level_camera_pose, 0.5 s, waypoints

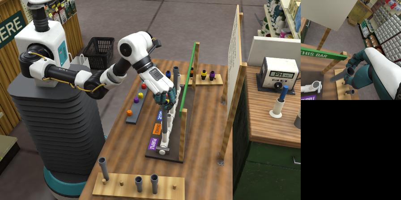R 29 594 665, 7 100 -6, 75 -9 -65, 19, tips 15 27 124, 24 62 126, 6 62 125, -10 41 57, -22 42 51. Base. Camera 906, -2 65 76, 100 3 0
R507648416507600494575491435019t500500500i500500500m500500500r500500500l500500500 B500500500

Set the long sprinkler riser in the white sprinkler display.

R512651446506600494575491435006t502514497i499492498m500494498r500502499
